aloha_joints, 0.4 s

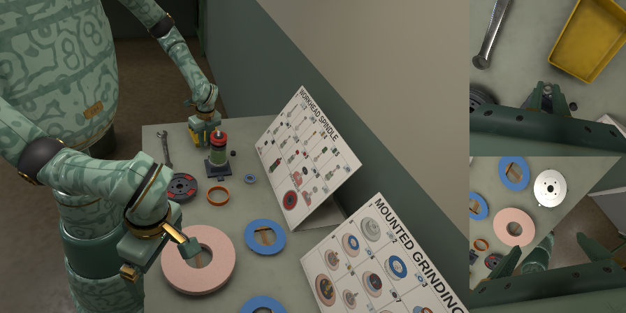R joints 30 -10 10 89 96 158 100, 468 -238 279, 0 0 -100, 0 -100 0, 110. L joints -1 47 -38 93 61 -76 21, 263 350 58, -1 0 -100, 51 86 -1, 18. Torso joints 605. Base. Camera 684 -469 811, -25 70 -67, 92 39 6
[-0.014, 0.829, -0.665, 1.622, 1.063, -1.332, 0.364, 0.17, 0.529, -0.170, 0.180, 1.547, 1.680, 2.756, 1.750, 1.00, 0.605, 0.000, 0.000, 0.000]

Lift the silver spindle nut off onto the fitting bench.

[0.016, 0.730, -0.697, 1.429, 0.977, -1.206, 0.252, 0.00, 0.529, -0.170, 0.179, 1.547, 1.680, 2.756, 1.750, 1.00, 0.605, 0.000, 0.000, 0.000]
